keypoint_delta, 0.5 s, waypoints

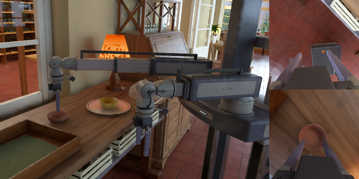R -386 509 1263, 0 100 0, -31 0 95, 58. L 55 509 881, 0 100 0, -31 0 95, 80. Camera 586, 2 30 96, 100 -5 0

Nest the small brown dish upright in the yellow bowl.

R498500495500500499500500499 L500500500
